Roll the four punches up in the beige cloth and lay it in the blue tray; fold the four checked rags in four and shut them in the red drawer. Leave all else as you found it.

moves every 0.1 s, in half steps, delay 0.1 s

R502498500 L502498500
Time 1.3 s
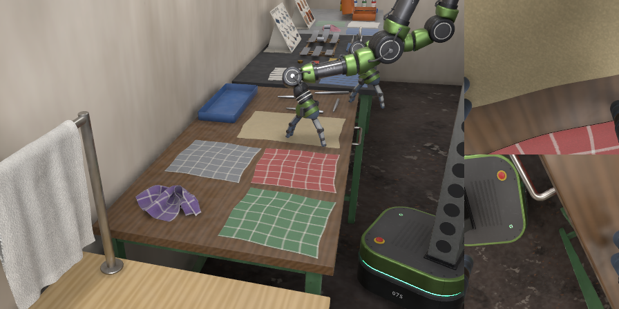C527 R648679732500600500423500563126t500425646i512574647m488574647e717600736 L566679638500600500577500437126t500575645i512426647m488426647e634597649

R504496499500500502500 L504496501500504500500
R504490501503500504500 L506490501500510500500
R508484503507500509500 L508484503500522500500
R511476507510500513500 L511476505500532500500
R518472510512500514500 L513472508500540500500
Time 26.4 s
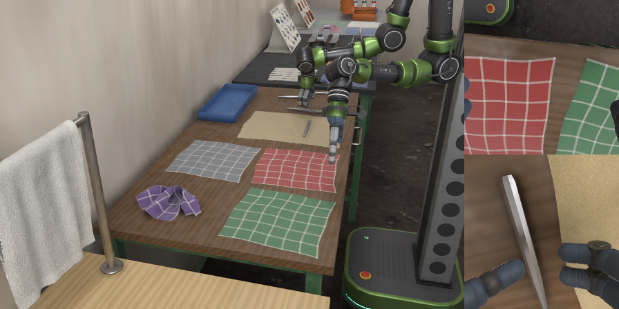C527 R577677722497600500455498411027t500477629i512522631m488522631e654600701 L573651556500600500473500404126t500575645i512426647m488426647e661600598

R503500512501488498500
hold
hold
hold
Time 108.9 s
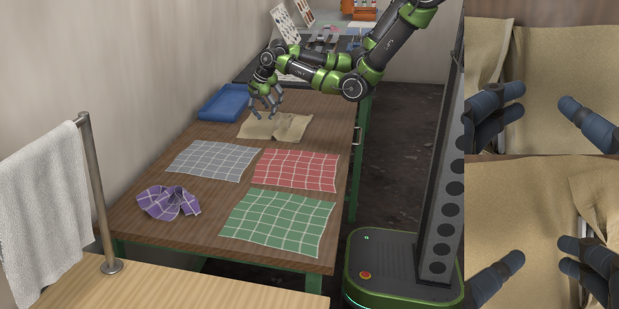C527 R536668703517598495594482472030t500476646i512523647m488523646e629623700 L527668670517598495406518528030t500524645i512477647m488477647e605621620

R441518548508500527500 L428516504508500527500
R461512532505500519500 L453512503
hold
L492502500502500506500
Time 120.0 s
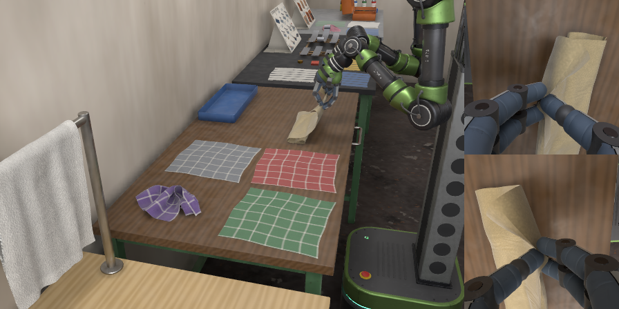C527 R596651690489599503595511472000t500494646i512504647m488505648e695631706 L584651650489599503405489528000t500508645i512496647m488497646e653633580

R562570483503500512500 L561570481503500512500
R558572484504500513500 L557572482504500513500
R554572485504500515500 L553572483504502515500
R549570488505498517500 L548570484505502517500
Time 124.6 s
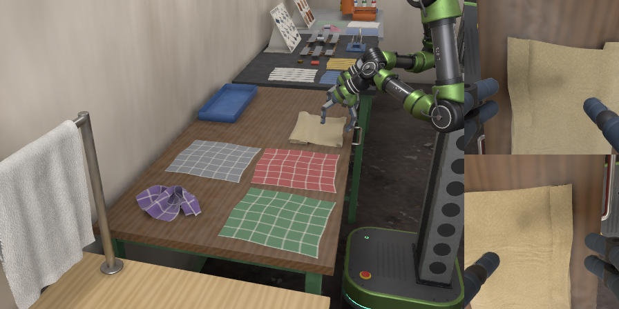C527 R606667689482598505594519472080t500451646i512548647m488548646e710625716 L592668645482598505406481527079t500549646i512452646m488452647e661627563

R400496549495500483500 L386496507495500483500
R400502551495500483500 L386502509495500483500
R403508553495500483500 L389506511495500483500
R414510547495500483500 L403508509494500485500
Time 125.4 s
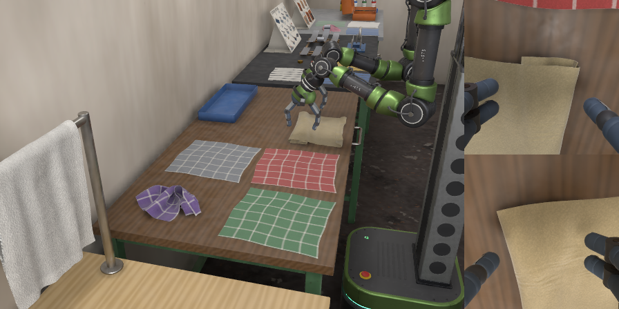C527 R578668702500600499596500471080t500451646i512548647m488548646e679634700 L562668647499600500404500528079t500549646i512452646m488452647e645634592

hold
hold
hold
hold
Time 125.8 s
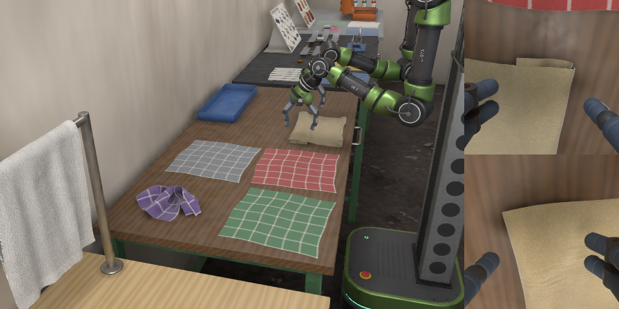C527 R577668703500600499596500471080t500451646i512548647m488548646e678634699 L561668647500600499404500528079t500549646i512452646m488452647e644634592

hold
R499508498t500497500i500502500m500503500 L500508500t500503500i500497500m500498500
R498518499 L501518502
R496534499t500498500i500502500 L501534504i500498500
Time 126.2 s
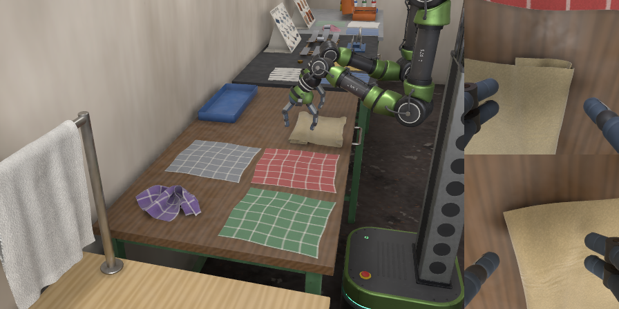C527 R577669703500600499596500471081t500451646i512548647m488548646e678634699 L560669647500600499404500528080t500549646i512452646m488452647e644634592

R496544499m500501500 L500544506
R496546499 L500546506
R498542499 L501544504
R499536498 L501538502
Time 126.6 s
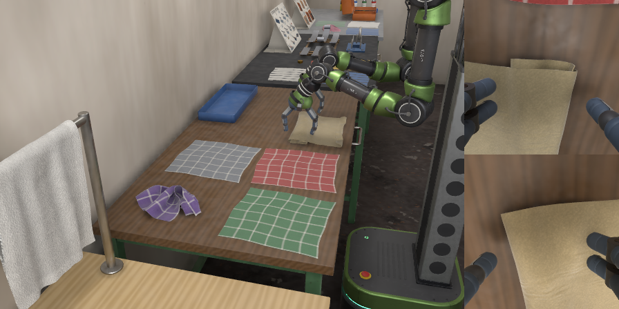C527 R576674703500600499596500471084t500449646i512550647m488550646e678634699 L560675648500600499404500528084t500552646i512450646m488450647e645634592

R502534499 L502532499
R502528499 L502528499
R502524499 L502524499
R502518499 L502518499
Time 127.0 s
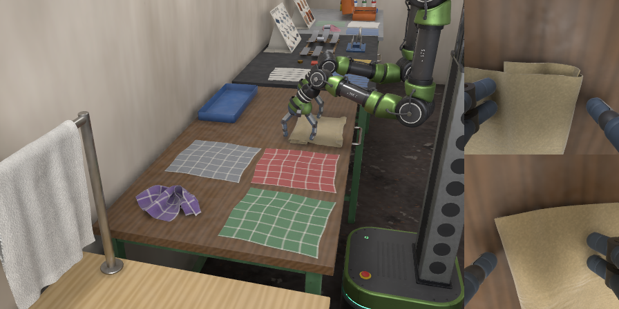C527 R576680703500600500596500471084t500449646i512550647m488550646e679634700 L560680649500600499404500528084t500552646i512450646m488450647e645634592

R502512499
hold
Lm500499500
hold
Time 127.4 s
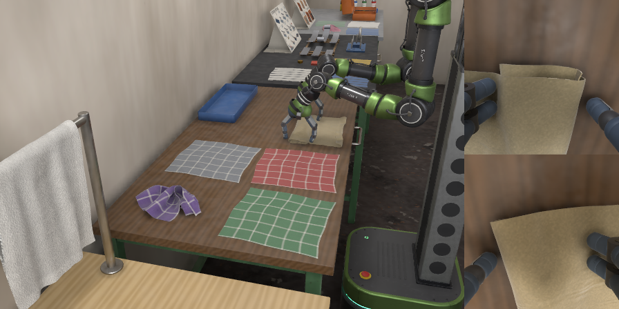C527 R576682703500600500596500471084t500449646i512550647m488550646e679634699 L560682649500600499404500528084t500552646i512450646m488450647e645634592

Ri500501500
hold
L502502499
Rt500503500i500496500m500495500 Lt500496500i500505501m500503500
Rt500504500i500495500 Li500505500m500505500
Rt500504500i500495500m500495500 Lt500496500i500505500
Rt500504500i500495500m500495500 Lt500496500i500505500m500505500
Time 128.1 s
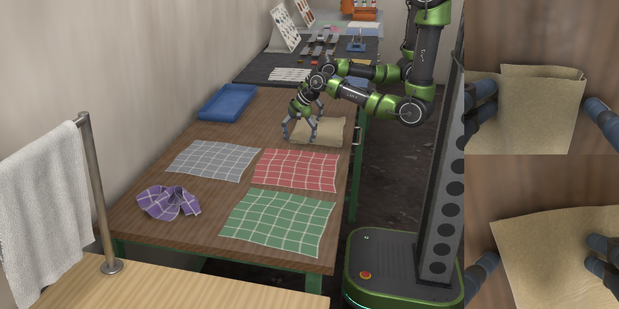C527 R576682703500600499596500471079t500451646i512548646m488547646e679634699 L560682649500600499404501528079t500549646i512451646m488452647e645634592

Rt500504500i500495500m500495500 Lt500495500i500505500m500505500
Rt500504499i500494500m500495500 Li500506500m500505500
Rt500505499m500495500 Lt500495500m500505500
Rt500505500i500494500m500495500 Lt500495500i500506501m500505501
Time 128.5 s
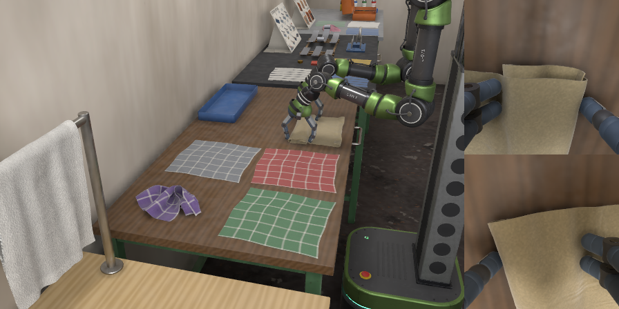C527 R576682703500600499596500471071t500456645i512544646m488543646e679634699 L560682649500600499404501528071t500544646i512456646m488455646e645634592

Rt500505500i500495500m500495500 Lt500495500i500505501m500505501
Rt500505500i500495500m500495500 Lt500495499i500505500m500505500
Rt500505500i500495500m500495500 Lt500495500i500505500m500505500
Rt500505500i500495500m500495500 Lt500495500i500505500m500505500
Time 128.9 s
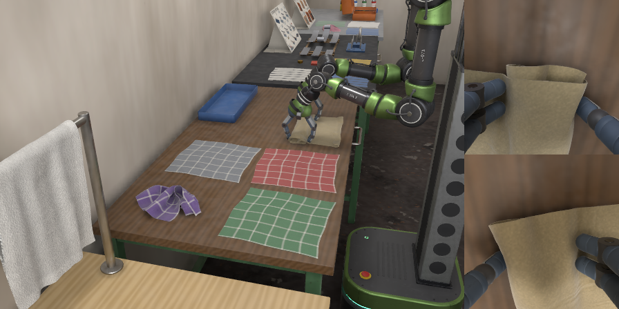C527 R576682703500600499596500471060t500462645i512539646m488539646e679634699 L560682649500600499404501528062t500538645i512459646m488459647e645634592

Rt500505500i500495500m500495500 Lt500495500i500505500m500505500
Rt500505500i500495500m500495500 Lt500495500i500505500m500505500
Rt500505500i500495500m500495500 Lt500495500i500505500m500505500
Rt500505500 Lt500495500i500505500m500505500
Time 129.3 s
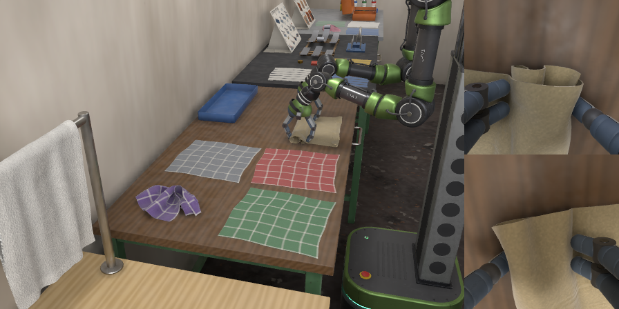C527 R576682703500600499596500471050t500467645i512534646m488534646e679634699 L560682649500600499404500528052t500533645i512463646m488463646e645634592

Rt500505500i500496500m500496500 Lt500495500i500505500m500505500
Rt500505500i500496500m500496500 Lt500495500i500505500m500505500
Rt500505500i500496500m500496500 Lt500495500i500505500m500505500
Rt500504500i500496500m500496500 Lt500495500m500505500
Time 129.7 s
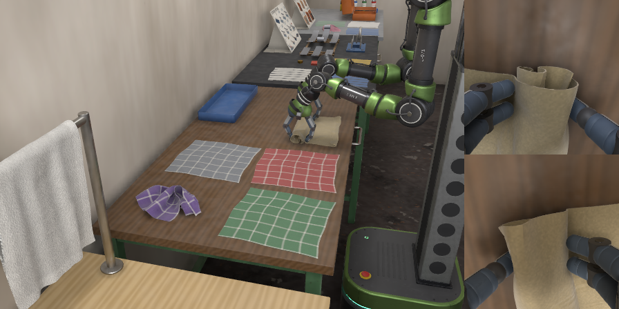C527 R576682703500600499596500471041t500473645i512530646m488530646e679634699 L560682649500600499404500528043t500527645i512467646m488467646e645634592

Rt500504500i500496500m500496500 Lt500495500i500504500m500505500
Rt500504500i500496500m500496500 Lt500495500i500504500m500505500
Rt500504500i500496500m500496500 Lt500495500i500504500m500505500
Rt500504500i500496500m500496500 Lt500495500i500504500m500505500
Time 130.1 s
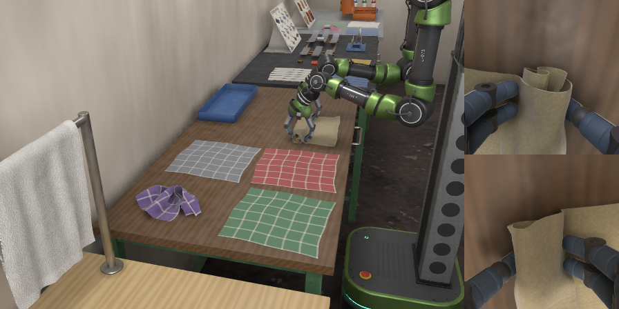C527 R576682703500600499596500471032t500477645i512526646m488527646e679634699 L560682649500600499404500528033t500522645i512471646m488471646e645634592

Rt500504500m500496500 Lt500495500i500504500m500505500
Rt500504500i500496500m500496500 Lt500495500i500504500
Rt500504500m500496500 Lt500495500i500504500m500504500
Rt500504500i500496500m500496500 Lt500495500i500504500m500504500
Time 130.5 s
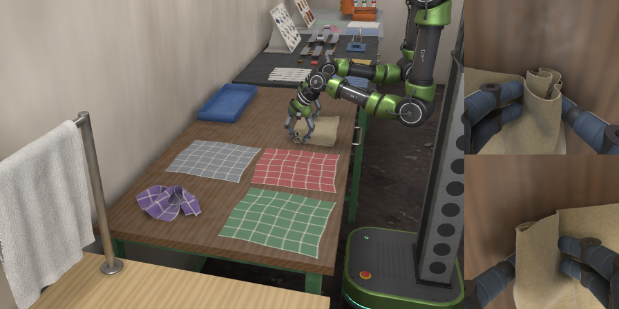C527 R576682703500600499596500471025t500482645i512523646m488524646e679634699 L560682649500600500404500528024t500516646i512475646m488475646e645634592

Rt500504500m500496500 Lt500495500i500504500m500504500
Rt500505500i500497500m500501500 Lt500495500i500504500m500504500
Rt500505500i500497500 Lt500495500i500504501m500504501
Rt500505500i500497501 Lt500495500i500504501m500504501
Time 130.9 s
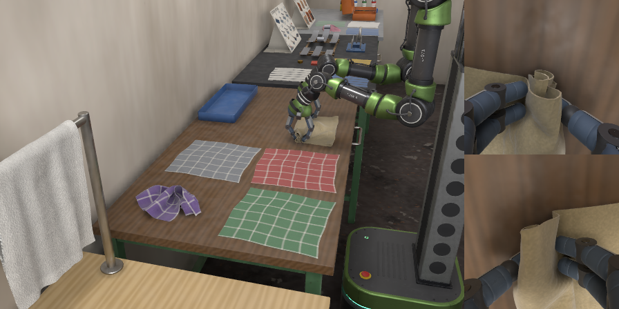C527 R576682703500600499596500471018t500486645i512519646m488522646e679634700 L560682649500600500404500528015t500512646i512479646m488478646e645634592

Rt500505500i500497500 Lt500494500i500504500m500505500
Rt500505500i500496500 Lt500494500i500505500m500506500
Rt500505500i500496500 Lt500494500i500506500m500506500
Rt500505500i500496500 L501504498t500494499m500506500
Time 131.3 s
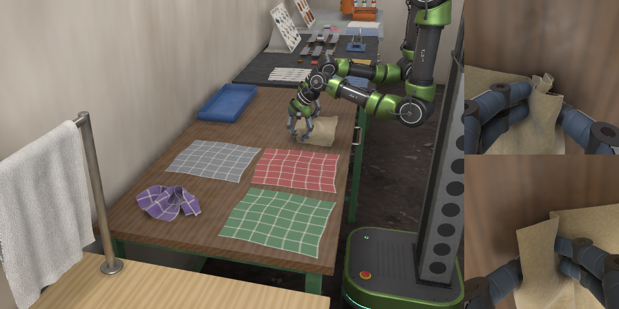C527 R576682703500600500596500471012t500491646i512516646m488524646e679634700 L560682649500600500404500528007t500507647i512483647m488482647e645634592

Rt500505500i500496500 Li500506500m500507499
Rt500506500i500495500 Lt500497498i500507499m500503499
Ri500495500 Li500507499
Ri500494500 Li500507499
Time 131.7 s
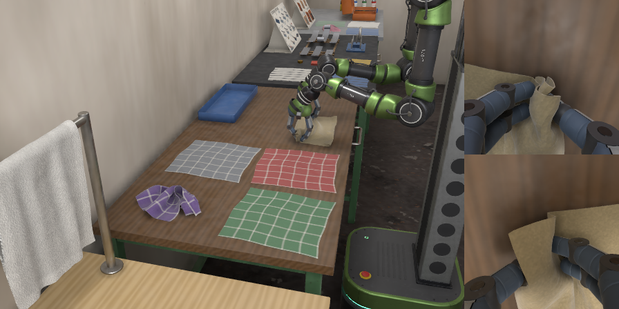C527 R576682703499600500596501471008t500495647i512514647m488525646e679634699 L560682649500600500404500528004t500506647i512486647m488483648e645634592

Ri500493499 Lt500494498i500503499m500504499
Ri500493499 Lt500491497i500505498m500507498
Rt500507497i500495498m500498500 Lt500488495i500507497m500509497
Rt500510495i500493497m500495499
Rt500512494i500492496m500493498
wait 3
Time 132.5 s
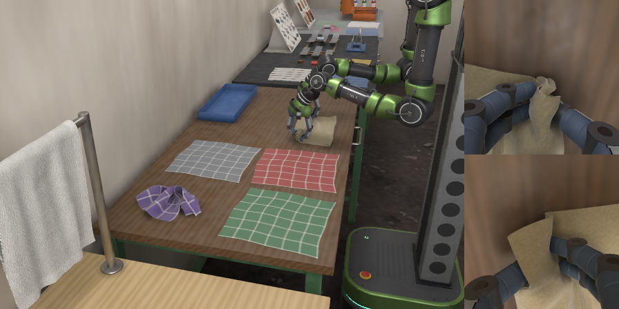C527 R576682703500600500596500471004t500497646i512513647m488522646e679634699 L560682649500600500404500528002t500505646i512487647m488484647e645634592

Rt500517491i500485495m500490498 Lt500483491i500514495m500514495
Rt500526483i500478490m500482494 Lt500473483i500521490m500521491
Rt500530479i500474488m500478492 Lt500469478i500525487m500525488
Rt500530479i500473487 Lm500525488
Rt500529479 Lt500470479
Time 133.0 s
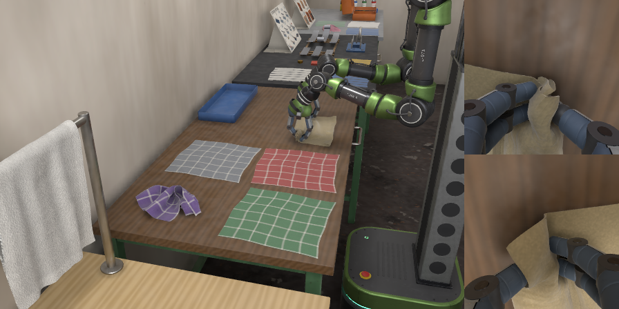C527 R576682703500600500596500471000t500499645i512513647m488518645e679634699 L560682649500600500404500528000t500504645i512487646m488486646e645634592

L501504498500500500500
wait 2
R502498499 L501498498
R502494499 L501494498
R502486499 L501488498
R502480499 L501480498
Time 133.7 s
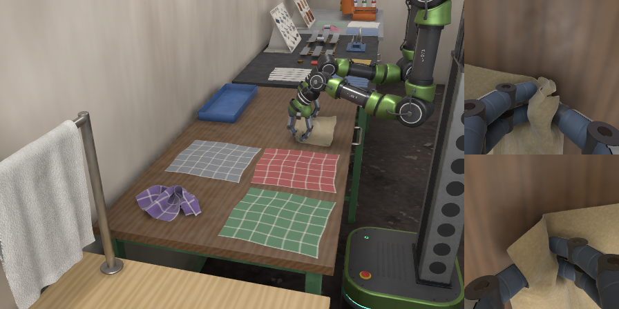C527 R576682703500600499596500471000t500499645i512513647m488518645e679634699 L560682649500600500404500528000t500504645i512487646m488486646e645634592

R501474498 L502474499
R501472498 L502470499
R501470498 L502470499
R502468499 L502468499
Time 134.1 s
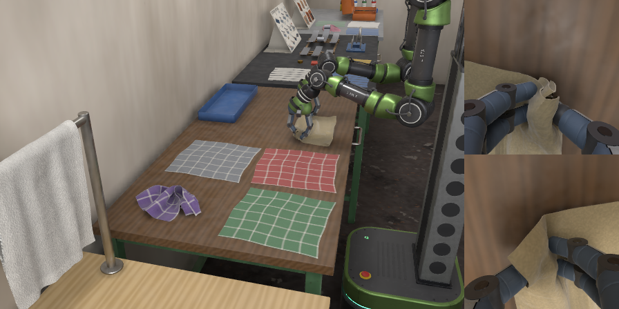C527 R576679702500600500596500471000t500499645i512513647m488517645e679634700 L560679649500600500404500528000t500504645i512487646m488487646e645634592

R502468499 L502468499
R502468499 L502468499
R502472499 L502472499
R502478499 L500478500
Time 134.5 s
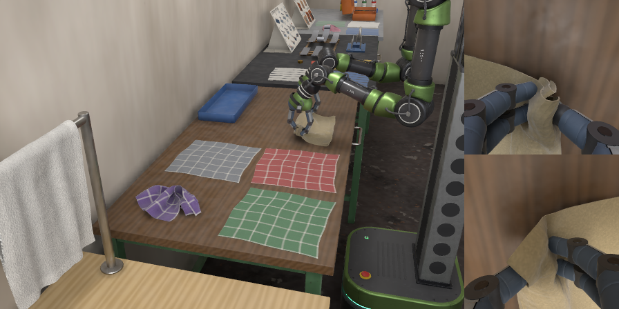C527 R576675702500600500596500471000t500499645i512513647m488517645e678634700 L560675649500600500404500528000t500504645i512487646m488487646e645634592

R502484499 L501484498
hold
R502494499
hold
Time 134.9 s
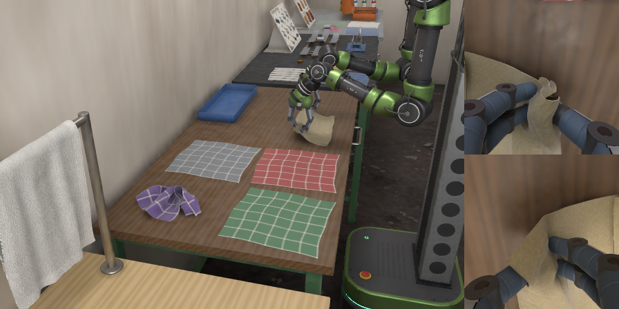C527 R576673702500600500596500471000t500499645i512513647m488517645e678634700 L560673649500600500404500528000t500504645i512487646m488487646e644634593

L502496499
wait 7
R500486500 L499486498
R498476501499500498500 L496476499
R492458502 L490458503499500498500
